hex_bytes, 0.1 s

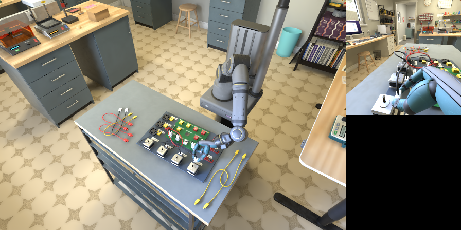R 67 828 499, -48 70 -53, -75 -1 67, 6, tips 13 27 104, 14 53 105, 6 38 52. Base. Camera 1758, -4 73 68, 100 5 0

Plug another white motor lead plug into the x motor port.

800800800800800800FFF800800800800800800800800800800800800
